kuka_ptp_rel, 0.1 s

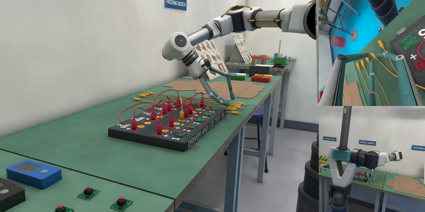R joints 102 36 -114 95 -62 104 -144, 360 -173 840, -65 -23 -72, 68 24 -69, 23, tips 0 -18 199, 16 9 200, -16 9 199. Torso joints 252. Base. Camera 107 947 1102, 42 -87 -25, -90 -44 1

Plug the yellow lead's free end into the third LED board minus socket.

GRIP(23.4)
